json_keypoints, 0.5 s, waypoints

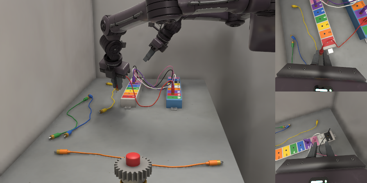R 647 -199 151, 61 5 -79, 9 -100 1, 27. L 620 147 100, 16 -46 -87, -98 -1 -18, 13. Base. Camera -12 1230 437, 43 -86 -28, -90 -44 -1
{"right": {"points": [573.9, -205.3, 246.0, 645.3, -176.0, 151.2, 649.4, -222.7, 151.4]}, "left": {"points": [600.9, 201.8, 204.8, 604.1, 146.6, 97.1, 636.3, 146.8, 102.8]}, "base": [0.0, 0.0, 0.000]}

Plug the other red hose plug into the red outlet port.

{"right": {"points": [573.7, -205.2, 246.0, 645.2, -175.9, 151.2, 649.3, -222.6, 151.4]}, "left": {"points": [596.5, 184.6, 174.3, 594.5, 98.8, 89.8, 614.4, 100.6, 89.9]}, "base": [0.2, -0.1, 0.000]}
